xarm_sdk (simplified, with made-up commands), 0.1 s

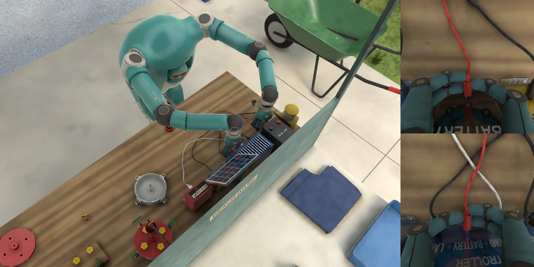R 643 -106 36, 2 8 -100, -5 100 8, 7, tips 0 -14 128, 12 9 130, -12 12 131. L 640 104 37, 1 0 -100, 7 100 0, 7, tips 0 14 128, 12 -9 129, -12 -12 130. Base. Camera 1133 -866 1459, -38 41 -83, 68 73 5
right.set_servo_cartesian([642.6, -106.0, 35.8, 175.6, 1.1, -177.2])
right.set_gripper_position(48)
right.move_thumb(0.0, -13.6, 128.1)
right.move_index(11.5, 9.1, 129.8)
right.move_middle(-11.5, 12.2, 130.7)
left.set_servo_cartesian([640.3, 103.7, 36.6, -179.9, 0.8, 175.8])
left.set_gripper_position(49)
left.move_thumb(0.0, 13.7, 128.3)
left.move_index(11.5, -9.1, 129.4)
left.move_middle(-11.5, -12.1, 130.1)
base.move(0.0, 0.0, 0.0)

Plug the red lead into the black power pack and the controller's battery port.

right.set_servo_cartesian([653.4, -106.8, 34.8, 175.7, 1.2, -177.3])
right.set_gripper_position(0)
right.move_thumb(0.0, 0.9, 118.4)
right.move_index(11.5, -3.4, 122.1)
right.move_middle(-11.5, -2.6, 122.7)
left.set_servo_cartesian([651.7, 104.2, 36.6, -179.9, 1.0, 175.7])
left.set_gripper_position(0)
left.move_thumb(0.0, -1.6, 118.0)
left.move_index(11.5, 3.4, 122.0)
left.move_middle(-11.5, 1.3, 122.2)
base.move(0.2, -0.2, 0.0)
